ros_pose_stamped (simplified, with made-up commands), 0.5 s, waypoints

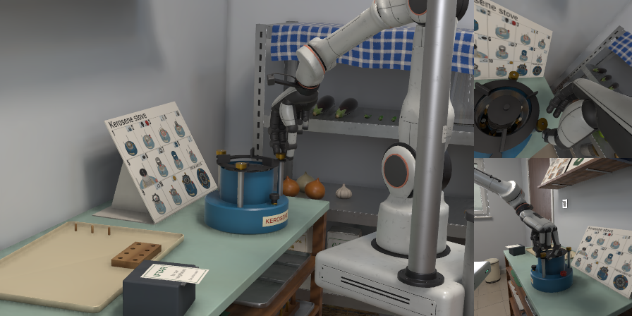R 539 -124 190, 0 1 -100, 88 -47 -1, 36, tips 19 34 177, 34 92 178, 9 92 178, -14 58 93, -30 55 84. Base. Camera -789 1433 607, 68 -70 -21, -72 -70 2
pose: {position: {x: 0.5388, y: -0.1236, z: 0.1902}, orientation: {x: -0.858, y: -0.513, z: -0.002, w: 0.005}}
gripper: {position: 0.0365}
thumb: {thumb_x: 0.0191, thumb_y: 0.0343, thumb_z: 0.1775}
index: {index_x: 0.0340, index_y: 0.0919, index_z: 0.1776}
middle: {middle_x: 0.0087, middle_y: 0.0923, middle_z: 0.1776}
ring: {ring_x: -0.0138, ring_y: 0.0575, ring_z: 0.0934}
little: {little_x: -0.0300, little_y: 0.0555, little_z: 0.0838}
base: {forward: 0.0000, left: 0.0000, turn_left: 0.000}

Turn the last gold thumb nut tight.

pose: {position: {x: 0.5393, y: -0.1035, z: 0.1906}, orientation: {x: -0.858, y: -0.513, z: -0.001, w: 0.006}}
gripper: {position: 0.0205}
thumb: {thumb_x: 0.0240, thumb_y: 0.0410, thumb_z: 0.1766}
index: {index_x: 0.0340, index_y: 0.0911, index_z: 0.1778}
ring: {ring_x: -0.0139, ring_y: 0.0575, ring_z: 0.0935}
little: {little_x: -0.0297, little_y: 0.0556, little_z: 0.0838}
base: {forward: 0.0003, left: 0.0000, turn_left: 0.000}
